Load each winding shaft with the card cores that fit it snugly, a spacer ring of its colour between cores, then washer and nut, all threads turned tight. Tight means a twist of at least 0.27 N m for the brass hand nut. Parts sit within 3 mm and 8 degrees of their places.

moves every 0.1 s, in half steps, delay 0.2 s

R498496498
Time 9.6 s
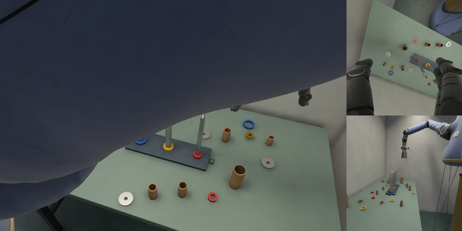C545 R566611375499600499400499495152t500408677i515590678m485590678e571470278

R498496498
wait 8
B500500503
B500502512
B499503525
B498505538
B498506550
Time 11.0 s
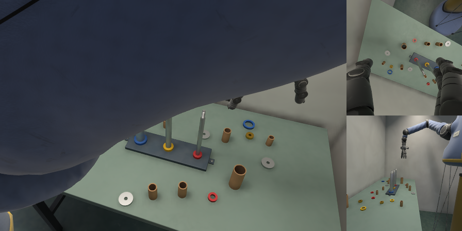C545 R563611378499600500400499493152t500408677i515590678m485590678e570470281

B498508560
B498508568
B497509574
B497510579
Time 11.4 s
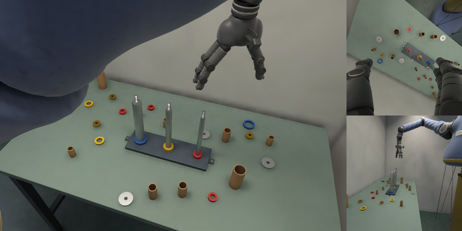C545 R540611402499600499403499478152t500408677i515590678m485590678e564470304

B497510581
B497510581
B497510578
B498509573
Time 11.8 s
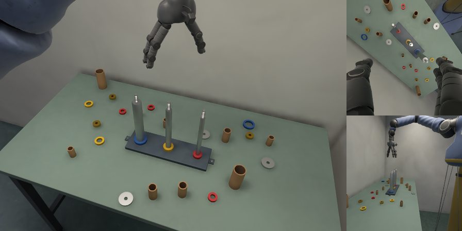C545 R501611430499600499410499456152t500408677i515590678m485590678e546470340

B498508565
B498507557
B499506547
B499504535
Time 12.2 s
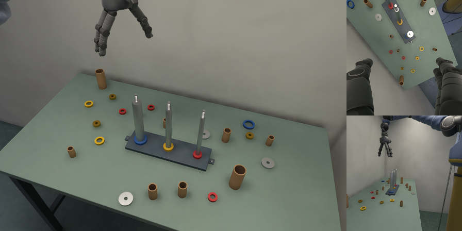C545 R461611448500600499421499439152t500408677i515590678m485590678e523470369

B499503522
hold
hold
hold
